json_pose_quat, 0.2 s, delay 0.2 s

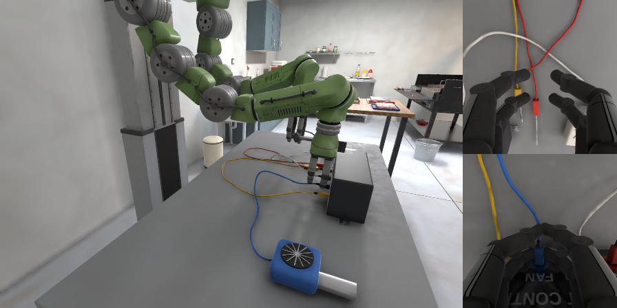R 575 -109 48, -5 0 -100, -2 100 0, 0, tips 18 -1 145, 18 7 148, -18 10 146, -18 -13 146. L 465 123 100, -3 0 -100, 1 100 0, 25, tips 18 21 147, 18 -20 147, -18 -21 147, -18 21 147. Base. Camera 602 -767 378, -39 84 -37, 91 42 0
{"right": {"position": [0.575, -0.109, 0.048], "rotation": [0.025, 0.009, -1.000, 0.000], "gripper": 0.000, "thumb": [0.018, -0.001, 0.145], "index": [0.018, 0.007, 0.148], "middle": [-0.018, 0.010, 0.146], "ring": [-0.018, -0.013, 0.146]}, "left": {"position": [0.465, 0.123, 0.100], "rotation": [0.014, -0.006, -1.000, 0.000], "gripper": 0.025, "thumb": [0.018, 0.021, 0.147], "index": [0.018, -0.020, 0.147], "middle": [-0.018, -0.021, 0.147], "ring": [-0.018, 0.021, 0.147]}, "base": [0.000, 0.000, 0.000]}

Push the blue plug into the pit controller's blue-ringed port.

{"right": {"position": [0.573, -0.110, 0.048], "rotation": [0.023, 0.009, -1.000, 0.001], "thumb": [0.018, 0.036, 0.111], "index": [0.018, -0.049, 0.087], "middle": [-0.018, -0.042, 0.095], "ring": [-0.018, 0.041, 0.095]}, "left": {"gripper": 0.026, "index": [0.018, -0.021, 0.147]}}
